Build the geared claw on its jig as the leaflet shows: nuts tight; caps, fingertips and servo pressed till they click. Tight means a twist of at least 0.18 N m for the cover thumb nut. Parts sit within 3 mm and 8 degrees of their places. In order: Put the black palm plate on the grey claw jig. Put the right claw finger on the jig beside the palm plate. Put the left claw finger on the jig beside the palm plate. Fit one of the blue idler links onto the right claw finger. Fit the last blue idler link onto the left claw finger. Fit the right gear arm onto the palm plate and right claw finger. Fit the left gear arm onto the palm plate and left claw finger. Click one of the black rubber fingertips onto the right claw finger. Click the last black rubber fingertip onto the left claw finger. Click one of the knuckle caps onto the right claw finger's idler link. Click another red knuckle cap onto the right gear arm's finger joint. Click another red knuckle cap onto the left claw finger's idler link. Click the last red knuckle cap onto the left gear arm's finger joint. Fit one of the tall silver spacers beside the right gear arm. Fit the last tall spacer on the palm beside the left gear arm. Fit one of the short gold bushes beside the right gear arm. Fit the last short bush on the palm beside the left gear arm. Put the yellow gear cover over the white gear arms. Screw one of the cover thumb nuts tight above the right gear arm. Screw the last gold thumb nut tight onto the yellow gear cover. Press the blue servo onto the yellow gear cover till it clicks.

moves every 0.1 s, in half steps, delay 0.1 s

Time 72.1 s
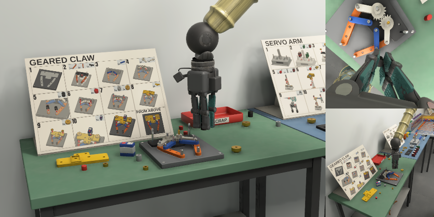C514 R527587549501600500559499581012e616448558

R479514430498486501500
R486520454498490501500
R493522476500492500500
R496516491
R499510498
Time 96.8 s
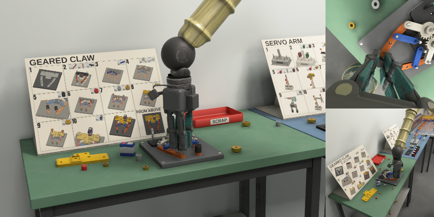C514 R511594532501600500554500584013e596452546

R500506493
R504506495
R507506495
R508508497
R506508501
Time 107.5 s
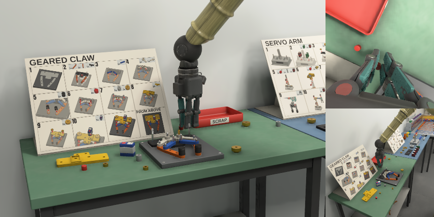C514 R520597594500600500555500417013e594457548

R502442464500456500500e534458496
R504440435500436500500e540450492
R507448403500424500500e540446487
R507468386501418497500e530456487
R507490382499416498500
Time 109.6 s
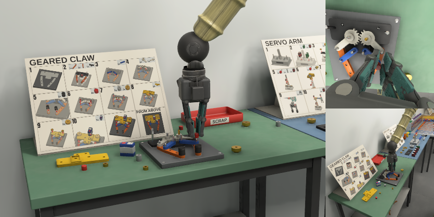C514 R522593556501600499599499516013e602446546

R500510500
R500512500
R500512500
R500510500
R500512500
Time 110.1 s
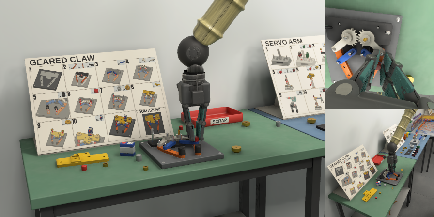C514 R522596556501600499599499516013e601447547

R500514500
R500520500
R500524500502498499500
R500500500500500500500
R500498500
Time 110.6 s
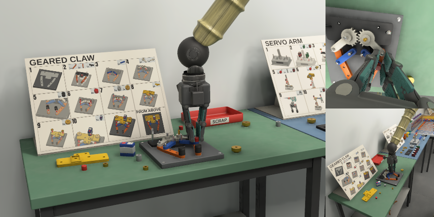C514 R522596556501600499599499516013e600448547

hold
hold
hold
hold
hold
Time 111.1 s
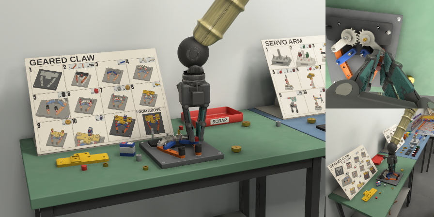C514 R522596556501600499599499516013e600448547

R500498500502498499510
R500500500502498499506
hold
hold
hold
hold
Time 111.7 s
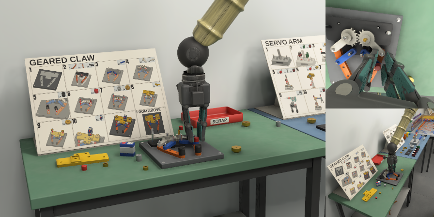C514 R522596556501600499599499516019e600448546

R502486499
R502472499
R499462498
R498460501500500500503
R500458517501498502500
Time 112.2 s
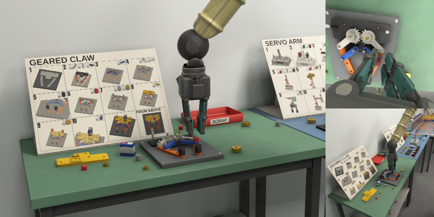C514 R522590556501600500599499517019e602445545

R499460537499496503500e536492524
R499466566498494504500e541510542
R496478590498494504500e541524550
R493490604499492506500e534538554
R492500609499492506500e528546556
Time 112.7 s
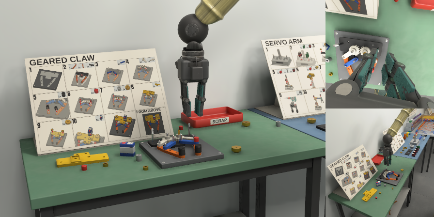C514 R521581572498600498598503521022e611444552

R489508609499492506500e520556554
R487518608501492504500e512564550
R479526604502492506500
R474532593500492507500
R472536572499492506500
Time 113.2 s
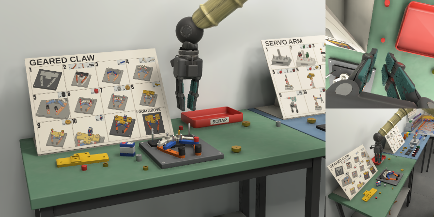C514 R517586602493600497596508529022e616461567

R473538552501494504500
R480534528
R489528512501498502500
R494518502
R497510499
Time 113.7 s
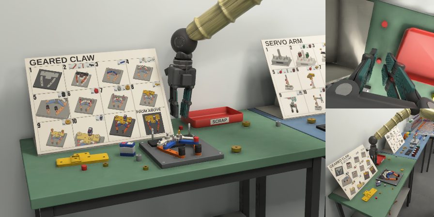C514 R513595612491600495594510533022e612475571

R499502498501500502500
R501500497
hold
hold
R500512500
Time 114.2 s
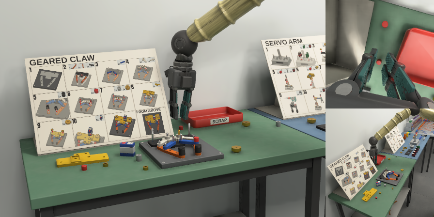C514 R513596612490599496594510533022e612476571

R500526500e497520507
R500532500
R500528500
R501518497
R501510497
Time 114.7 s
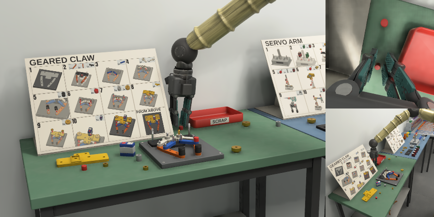C514 R513602612491599496594510533022e610480572

hold
hold
R500500500500500500478
hold
hold
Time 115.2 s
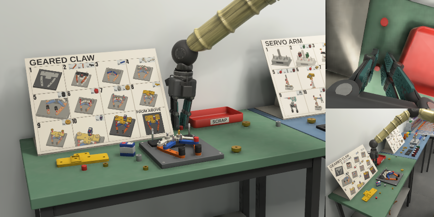C514 R513603612490599496594510533014e610481572

hold
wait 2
R499480498
R501458497
R502442499
R501440497
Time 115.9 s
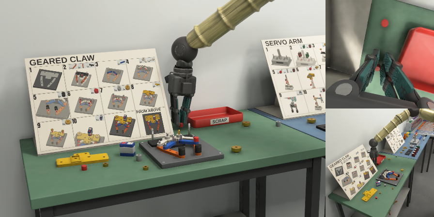C514 R513599612490599496594511533014e611478572

R502448482501500497500e512462489
R506456459502502496500e510454486
R510462433501504494500
R514464413501504494500
R515472398503504493500
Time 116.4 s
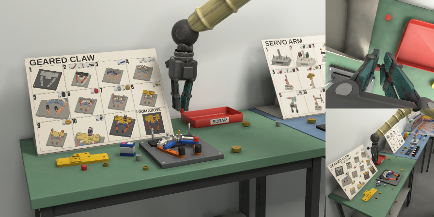C514 R514585601493600497595508531014e614461566

R516476392502504492500
R517484394500504493500e490446456
R516492399500504493500e489456459
R514500413500502493500
R510506430499502496500
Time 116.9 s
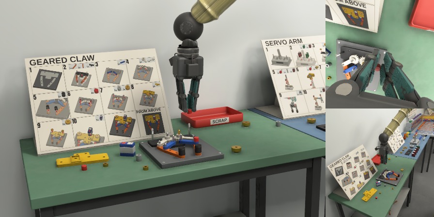C514 R519581576498600500596502528014e612448556

R506512452499502496500
R504518473
R501528487
R499534496
R500534500
